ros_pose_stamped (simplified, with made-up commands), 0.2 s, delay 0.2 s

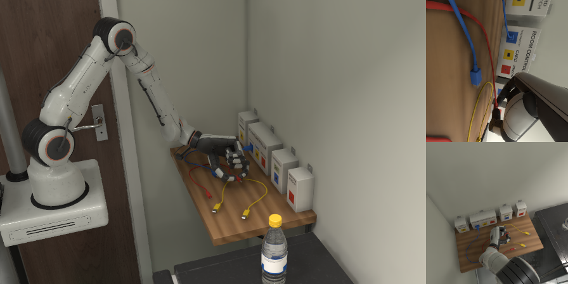R 639 14 45, 19 -85 -49, 97 22 0, 0, tips 25 51 154, 26 79 157, 9 63 90, -14 59 81, -31 59 73. Base. Camera 176 -1283 936, 24 85 -47, 95 -30 -4
pose: {position: {x: 0.6395, y: 0.0144, z: 0.0448}, orientation: {x: 0.539, y: 0.676, z: -0.313, w: 0.394}}
gripper: {position: 0.0000}
thumb: {thumb_x: 0.0247, thumb_y: 0.0508, thumb_z: 0.1541}
index: {index_x: 0.0262, index_y: 0.0793, index_z: 0.1568}
middle: {middle_x: 0.0090, middle_y: 0.0629, middle_z: 0.0902}
ring: {ring_x: -0.0140, ring_y: 0.0590, ring_z: 0.0808}
little: {little_x: -0.0308, little_y: 0.0591, little_z: 0.0731}
base: {forward: 0.0000, left: 0.0000, turn_left: 0.000}

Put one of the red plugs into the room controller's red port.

pose: {position: {x: 0.6576, y: 0.0311, z: 0.0608}, orientation: {x: 0.428, y: 0.752, z: -0.247, w: 0.436}}
thumb: {thumb_x: 0.0254, thumb_y: 0.0581, thumb_z: 0.1510}
index: {index_x: 0.0279, index_y: 0.0712, index_z: 0.1527}
middle: {middle_x: 0.0090, middle_y: 0.0644, middle_z: 0.0892}
ring: {ring_x: -0.0148, ring_y: 0.0608, ring_z: 0.0796}
little: {little_x: -0.0303, little_y: 0.0591, little_z: 0.0728}
base: {forward: 0.0002, left: 0.0000, turn_left: 0.000}
